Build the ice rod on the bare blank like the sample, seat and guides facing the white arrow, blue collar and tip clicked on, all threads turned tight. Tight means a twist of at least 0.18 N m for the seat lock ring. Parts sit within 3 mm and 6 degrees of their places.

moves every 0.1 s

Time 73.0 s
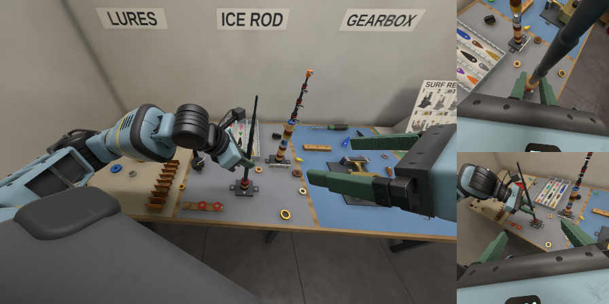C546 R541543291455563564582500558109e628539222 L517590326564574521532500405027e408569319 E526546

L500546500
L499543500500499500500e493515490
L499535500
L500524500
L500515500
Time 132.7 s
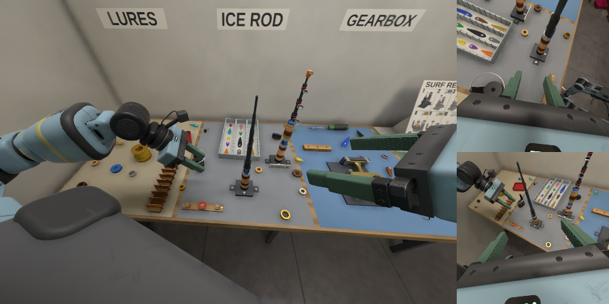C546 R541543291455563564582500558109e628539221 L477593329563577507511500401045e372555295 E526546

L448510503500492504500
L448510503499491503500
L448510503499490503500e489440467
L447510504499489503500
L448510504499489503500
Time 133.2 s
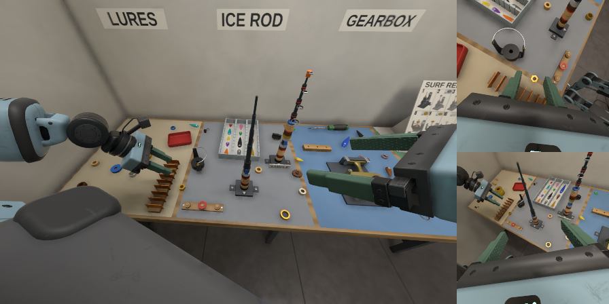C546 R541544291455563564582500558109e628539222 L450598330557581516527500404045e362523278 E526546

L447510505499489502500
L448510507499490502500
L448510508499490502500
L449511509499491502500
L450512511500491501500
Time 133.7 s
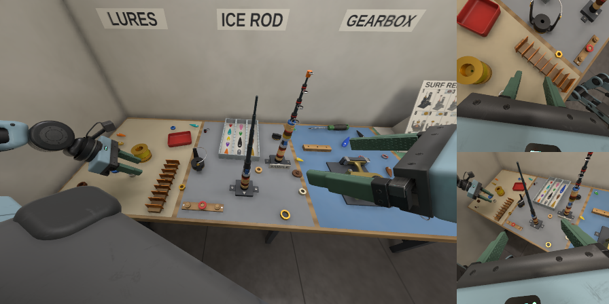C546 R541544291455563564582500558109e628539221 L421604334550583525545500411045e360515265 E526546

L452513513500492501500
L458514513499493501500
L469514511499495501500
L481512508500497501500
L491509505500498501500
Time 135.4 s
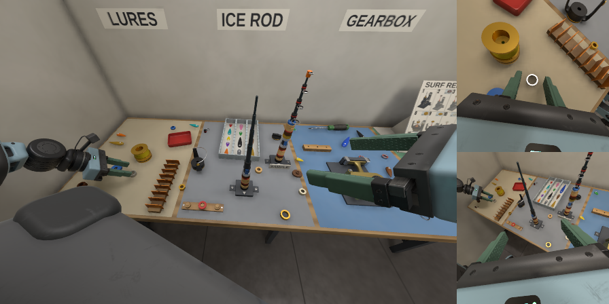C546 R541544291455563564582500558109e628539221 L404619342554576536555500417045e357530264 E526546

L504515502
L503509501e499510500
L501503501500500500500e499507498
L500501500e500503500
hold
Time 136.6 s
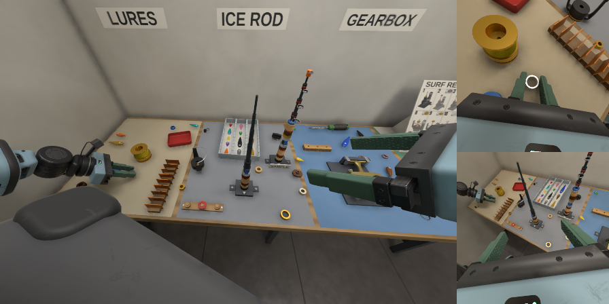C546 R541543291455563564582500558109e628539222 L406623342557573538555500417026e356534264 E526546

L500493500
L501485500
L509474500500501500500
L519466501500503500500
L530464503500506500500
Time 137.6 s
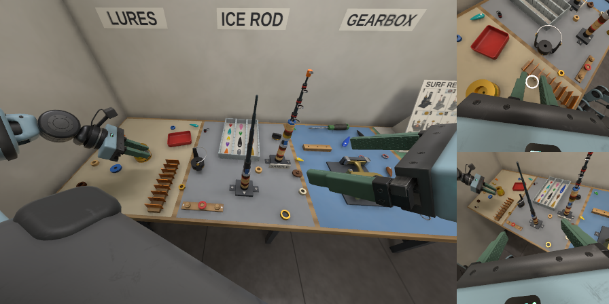C546 R541543291455563564582500558109e628539222 L431595345561574529543501410026e359526268 E526546

L541468500500505499500
L541467499500505500500
L541467498500504500500
L540467497500503500500
L540465495500503500500
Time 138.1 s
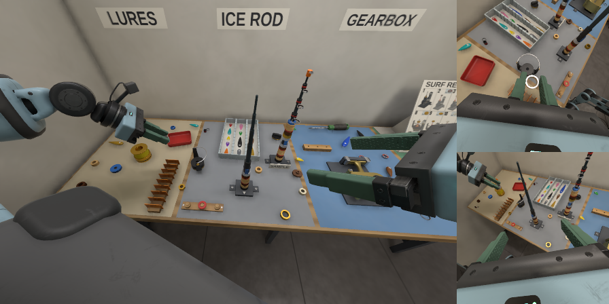C546 R541543291455563564582500558109e628539222 L454578344563574524536500407026e361532279 E526546

L539465494500503500500
L538465494
L538465493500502499500e526529540
L539465492e532525542
L538466491500501500500e540519544
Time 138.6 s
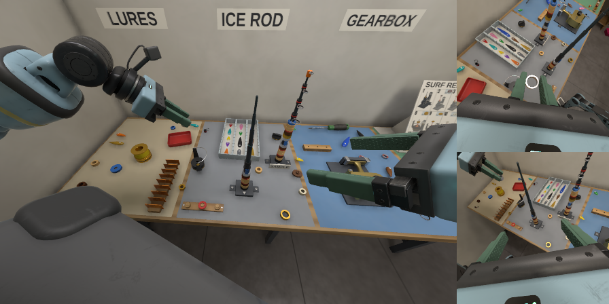C546 R541543291455563564582500558109e628539222 L475559341565573522532500405026e374547299 E526546

L538467490e543511542
L539466489
L539466488500501500500
L539468488
L540469487
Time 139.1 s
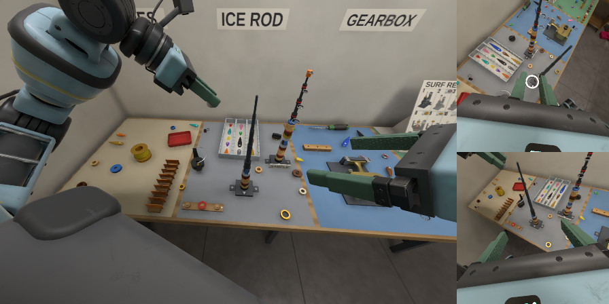C546 R541543291455563564582500558109e628539222 L495541335565573521531500405026e399547319 E526546

L540470486
L539473486501499500500
L536478486
L528488489
L518498493
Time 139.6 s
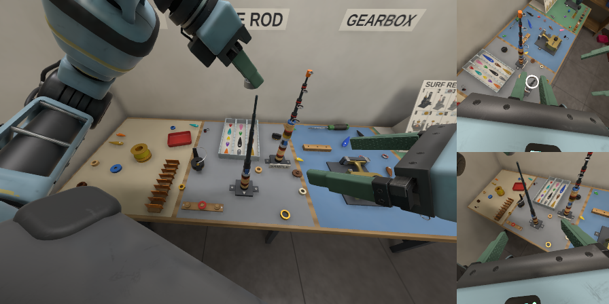C546 R541543291455563564582500558109e628539222 L515529328564573522532501405026e422538328 E526546

L509503497
L503504500
L500503500
hold
hold
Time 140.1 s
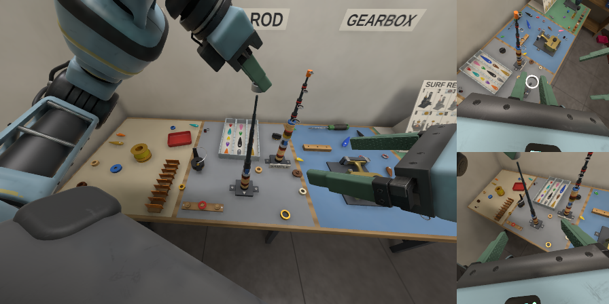C546 R541543291455563564582500558109e628539222 L517530327564573522532500405026e424538328 E526546

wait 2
L500502500
L500504500
L500508500
L500512500
L500524500
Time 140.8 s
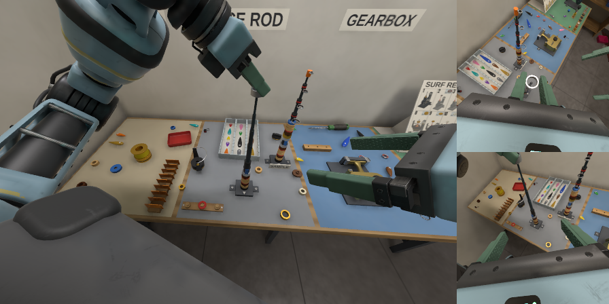C546 R541543291455563564582500558109e628539222 L517533327565573522532500405026e423540328 E526546

L499535500
L499545500e483524495
L499549501
L500551500
L500551500499500500500
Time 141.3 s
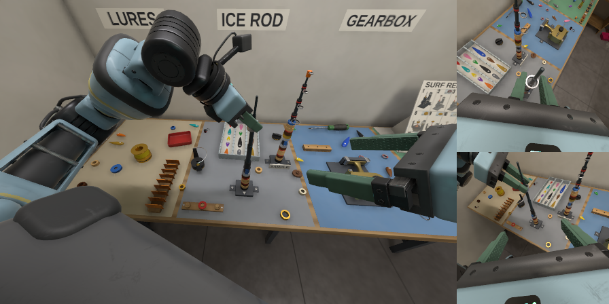C546 R541544291455563564582500558109e628539221 L517557327564573522532501405026e415554325 E526546

L500550500
L500548500
L499539500
L499529500
L500519500
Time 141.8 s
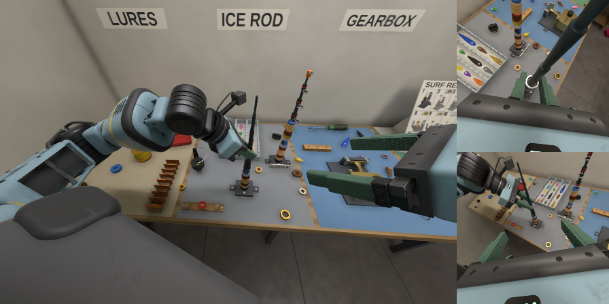C546 R541544291455563564582500558109e628539221 L516579327564573521532500405026e409566320 E526546

L500510500
hold
hold
hold
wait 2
L500502500502500493500
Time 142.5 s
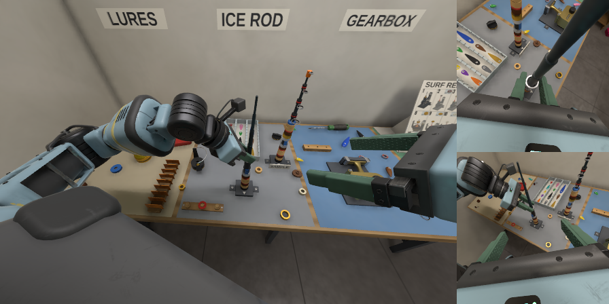C546 R541544291455563564582500558109e628539222 L516582327564573522532500405026e409567320 E526546

L500503500504500488500e479508488
L499504499503500491500
L500503499
L501503500
L502503501
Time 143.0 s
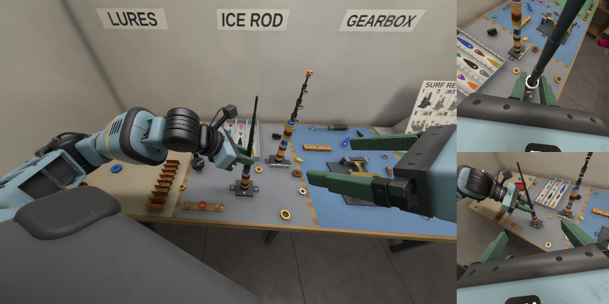C546 R541544291455563564582500558109e628539221 L516584326572565524532500405026e403570316 E526546

L502503501499500504500
L501503500498500508500
L501504500498500508500
L501506500498500506500
L500510501
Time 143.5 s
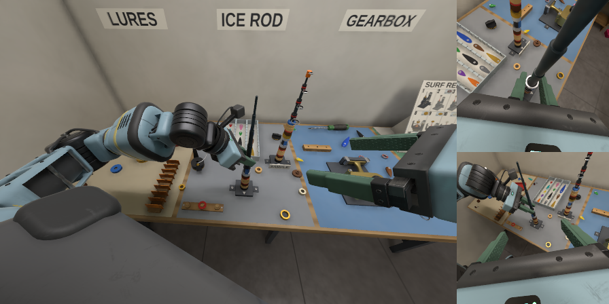C546 R541544291455563564582500558109e628539222 L517586327565573522532500405026e408569319 E526546

L500514500499500501500
L500513500
L500509500
L500505500
hold
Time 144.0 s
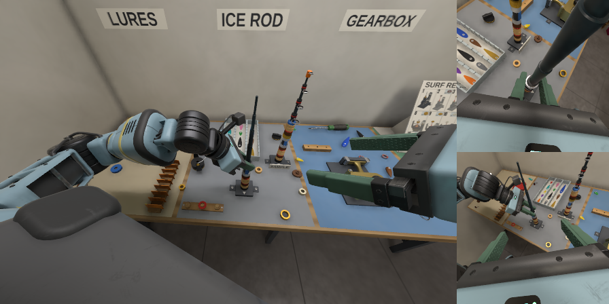C546 R541544291455563564582500558109e628539222 L517591327565573522532500405026e408571318 E526546

hold
L500501500500500500515
hold
hold
hold
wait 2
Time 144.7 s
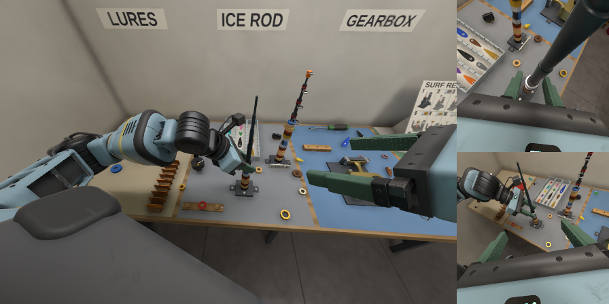C546 R541544291455563564582500558109e628539221 L517591326565573522532500405041e407571318 E526546

L497499499
L490498497
L481497494
L472495490
L474503484500503502500
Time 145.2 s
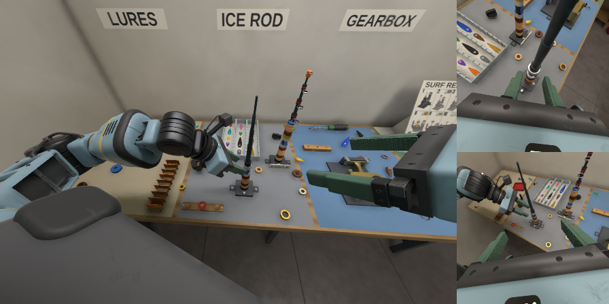C546 R541544291455563564582500558109e628539221 L508590323565573522532500405041e400569315 E526546

L485520476499510505500
L501533469498513506507
L513536465498512506500e518517503
L521534463499510506500e530522507
L526530463499507506500e540525507
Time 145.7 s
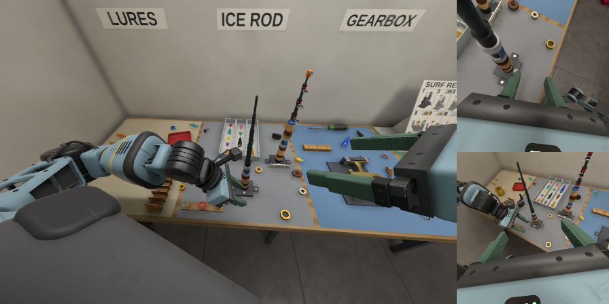C546 R541543291455563564582500558109e628539222 L512606305559580507512500401048e403574314 E526546

L532525465500505505500
L539518470500503504500
L544510480500502504500
L548500494
L543495507
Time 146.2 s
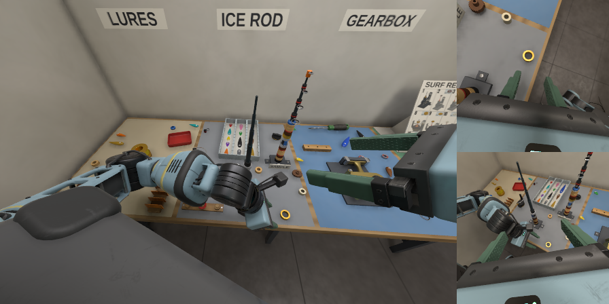C546 R541544291455563564582500558109e628539222 L534612295554584504507500400048e431585317 E526546

L534495514499501500500
L522498514
L511502509
L504503503
L501502501
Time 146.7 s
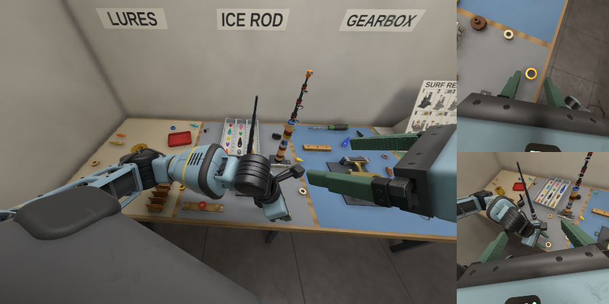C546 R541544291455563564582500558109e628539222 L543612300554584503506500400048e441584317 E526546

hold
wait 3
L502502500501500498500
L504506501501500496500
L507512501500500492500
L509516502500500490500e487513492
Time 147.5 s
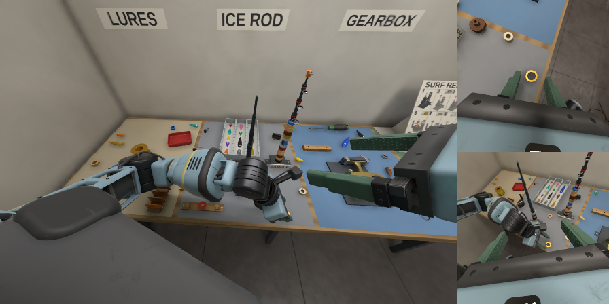C546 R541544291455563564582500558109e628539222 L544615300559580504507500400048e439587316 E526546

L509520501501500490500e489513491
L508520501501500493500e492513491
L505516501500500496500
L503509501
hold
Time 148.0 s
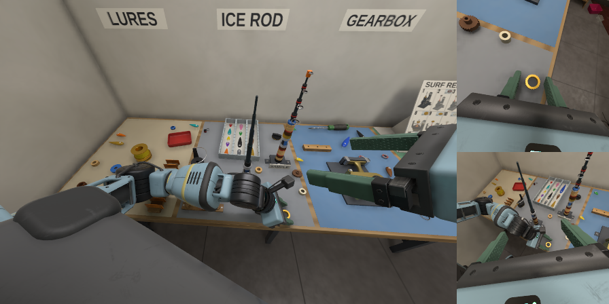C546 R541544291455563564582500558109e628539222 L548623301568573504507500400048e435592312 E526546

hold
hold
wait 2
L500500500500500500478
hold
hold
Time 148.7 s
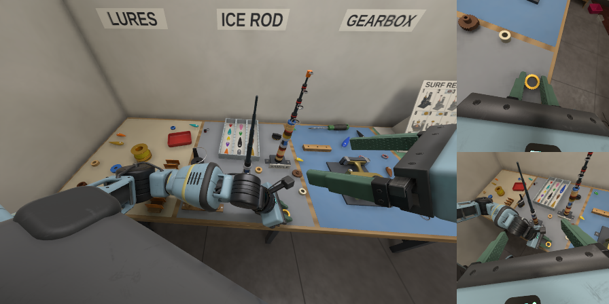C546 R541543291455563564582500558109e628539222 L548624301568573504507500400029e435592312 E526546

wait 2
L500500500500500500496
L500496500
L500489500
L497476499
L491462498
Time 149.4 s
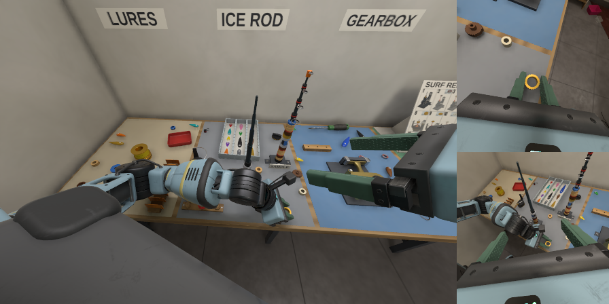C546 R541544291455563564582500558109e628539221 L547616301568573504507500400028e436591313 E526546

L484453498
L479450497500501500500
L476450497e489473515
L476451497500501500500
L476449497500501500500
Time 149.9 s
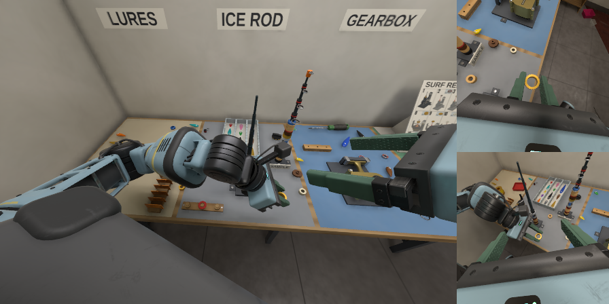C546 R541543291455563564582500558109e628539221 L535590299568573504506500400028e431578320 E526546

L477449498500502501500
L478448500
L480448502
L482447504
L483448507500499500500
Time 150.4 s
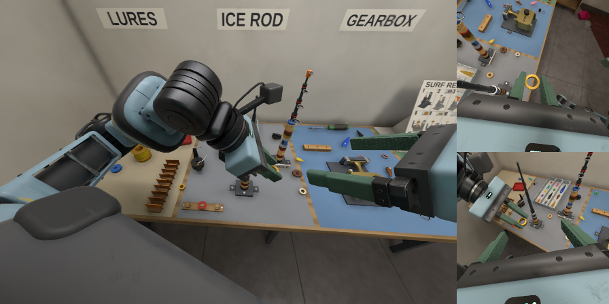C546 R541543291455563564582500558109e628539222 L524561300568574503504500400028e427562326 E526546

L485448511500497500500
L487448515500496500500e498464505
L489450520500495500500
L491452527500492499500
L493458534500490499500
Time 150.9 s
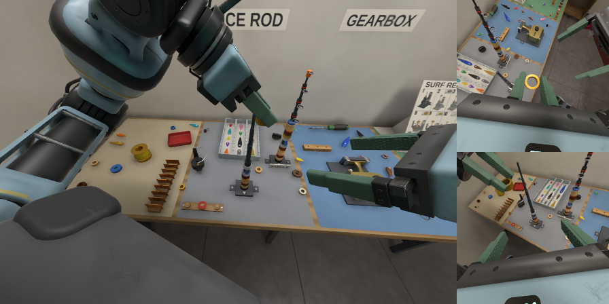C546 R541543291455563564582500558109e628539222 L518535312567573510515500401028e426545328 E526546

L495466540500487500500
L497479538500487500500
L499494530501490500500
L500504519501493500500
L500507508
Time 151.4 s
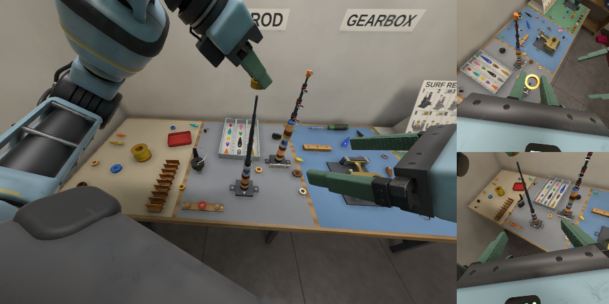C546 R541543291455563564582500558109e628539221 L517529327564573522532500405028e426539328 E526546

L500505502
hold
hold
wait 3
L501503499
L501506498
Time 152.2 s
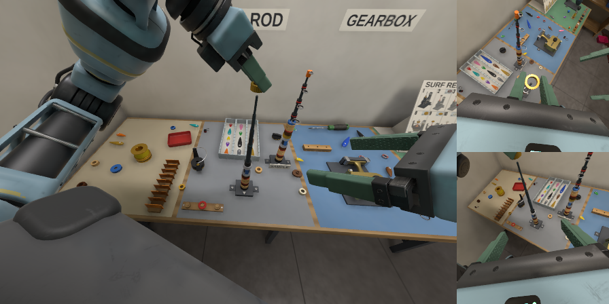C546 R541543291455563564582500558109e628539222 L517531327564573522532500405028e425540328 E526546

L501510499
L500515500
L500528500
L499540500
L499546500
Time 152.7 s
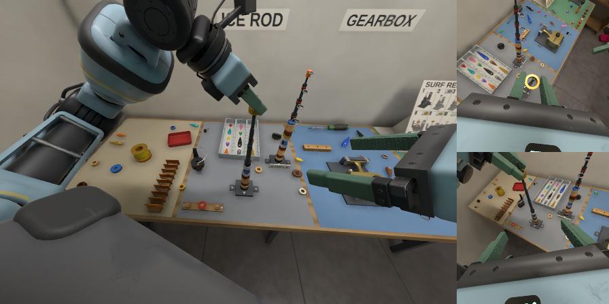C546 R541543291455563564582500558109e628539222 L517545327564573522532500405028e422548327 E526546

L500549500
L500550500e482526492
L500550500
L499549500
L499546500
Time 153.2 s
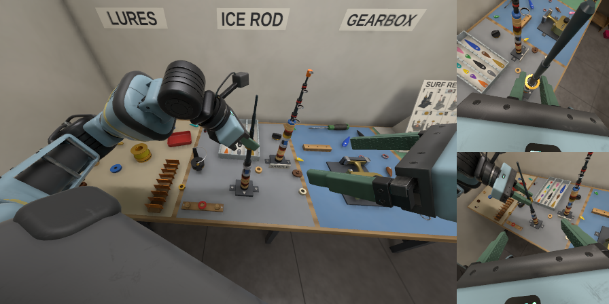C546 R541543291455563564582500558109e628539222 L517571326564573522532501405028e413562323 E526546

L500538500
L500528500
L500518500
L500508500
L500503500
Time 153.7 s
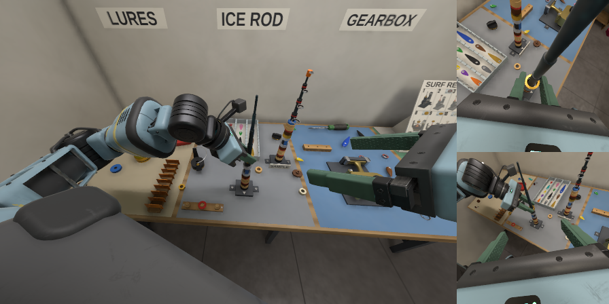C546 R541543291455563564582500558109e628539222 L517582326564573522532501405028e410569319 E526546

hold
hold
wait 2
L499500500502500493500
L498500500503500488500
L498502500503500491500
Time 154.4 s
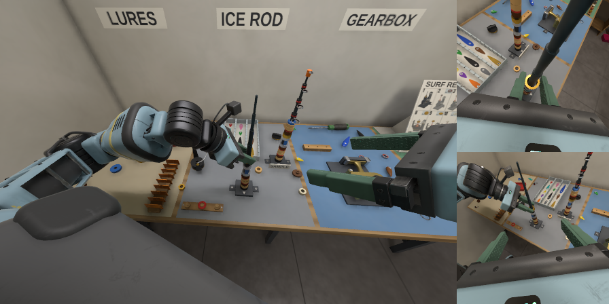C546 R541543291455563564582500558109e628539222 L516582326570567524532500405028e405571317 E526546

L499503500501500496500
L502503501
L502503501500500501500
L501503500499500504500
L501503500498500508500
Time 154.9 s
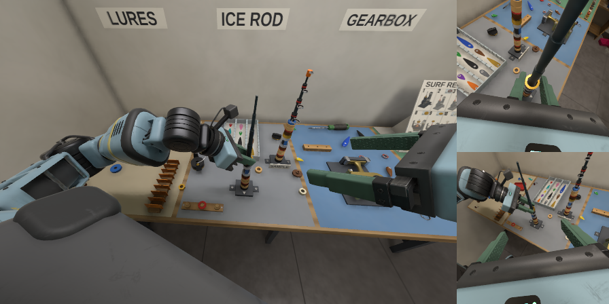C546 R541543291455563564582500558109e628539222 L517584326571566524532500405028e405572316 E526546

L501504500497500508500
L500505500498500506500
L500505500499500503500
L500504500
hold
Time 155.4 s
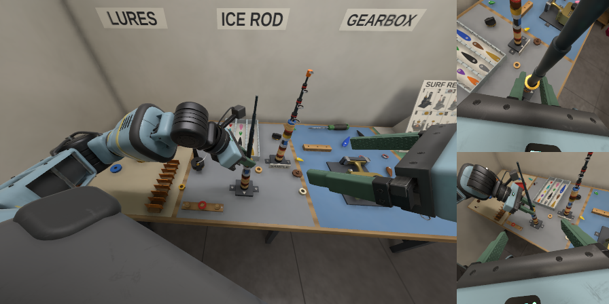C546 R541543291455563564582500558109e628539222 L517586326565573522532500405029e409571318 E526546

hold
hold
L500500500500500500510
L500500500500500500503
hold
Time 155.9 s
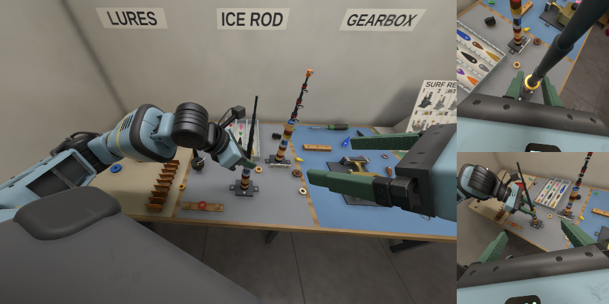C546 R541543291455563564582500558109e628539222 L517586326565573522532500405036e409571318 E526546

hold
L500500500500500499500
L499502500503500493500
L498505500505500486500
L498505500506500482500
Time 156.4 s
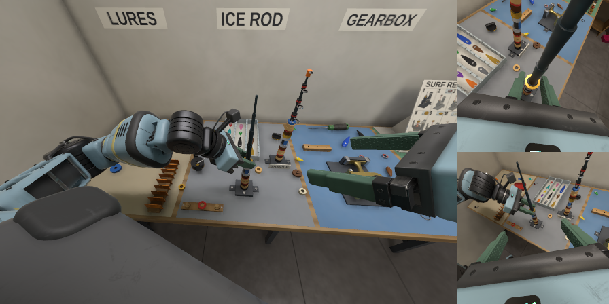C546 R541543291455563564582500558109e628539222 L516587326572565524532500405031e403574315 E526546

L498504500506500481500
L498504499506500481500
L497504499506500482500
L498503498504500489500
L502501497e498504495
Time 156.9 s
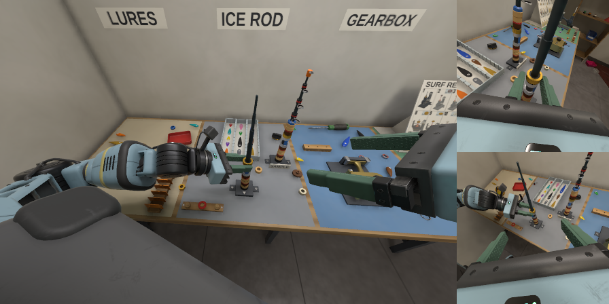C546 R541543291455563564582500558109e628539222 L515590326587538529532500405031e392581303 E526546

L513499500e512505505
L522500505
L527501507
L526500507
L516500508
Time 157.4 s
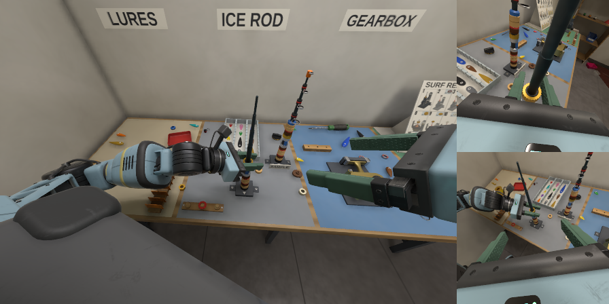C546 R541544291455563564582500558109e628539221 L525590329588538530532500405032e402585307 E526546

L503499507
L489500502
L478500497
L472501495
L473501494
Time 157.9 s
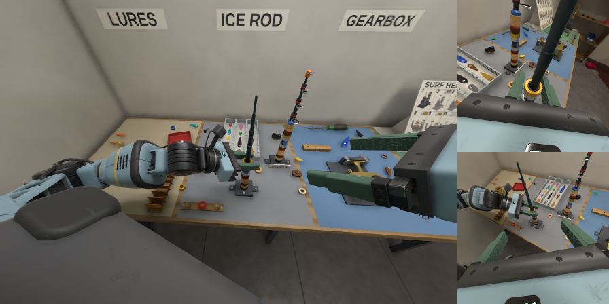C545 R541544291455563564582500558109e628539222 L519590328588538529532500405032e396583305 E526546

L483501494
L496501495
L511501499500500500500
L522501504
L527500507
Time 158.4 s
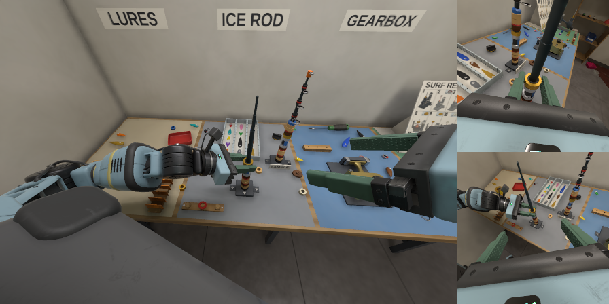C546 R541544291455563564582500558109e628539221 L520590327588538530532500405032e397584305 E526546

L526500507
L516499508
L503500507
L488500502
L477500497
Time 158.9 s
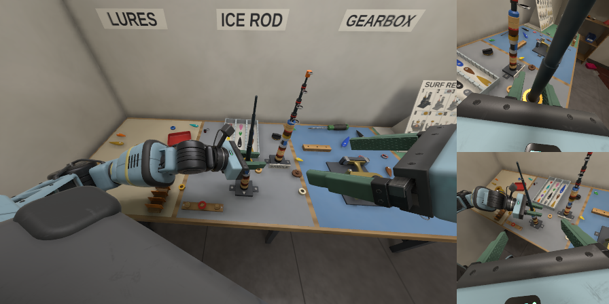C545 R541544291455563564582500558109e628539222 L525590329588538529532500405032e401585307 E526546

L472500495
L473501494
L483501494
L496501495
L511501499
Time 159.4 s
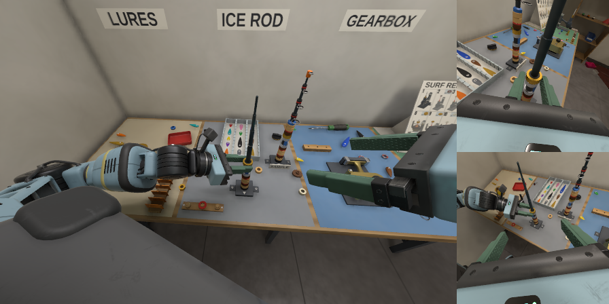C546 R541544291455563564582500558109e628539221 L516590326588538530532500405031e392582303 E526546

L522500505e523509511
L528500507
L526500507
L515500507
L503500507
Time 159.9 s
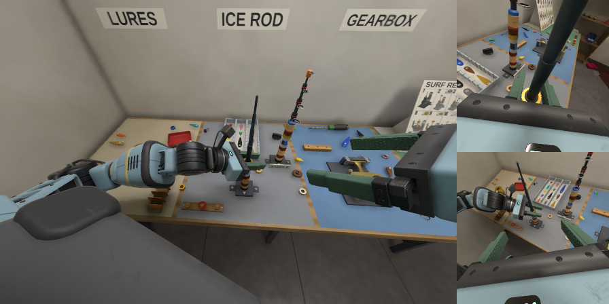C546 R541543291455563564582500558109e628539221 L526590329588538530532500405031e403586307 E526546

L489500502
L478500497
L471500494
L472500494
L483500496
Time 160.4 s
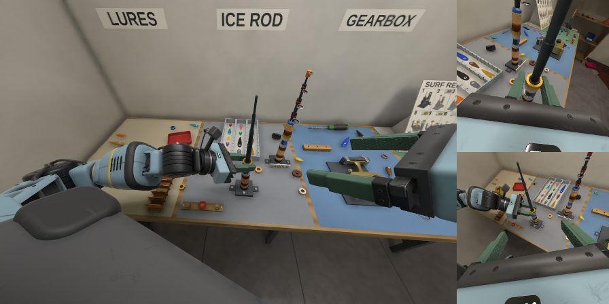C545 R541543291455563564582500558109e628539222 L517590327588537529532500405032e393582304 E526546

L493501498
hold
hold
hold
L500500498
L502500496
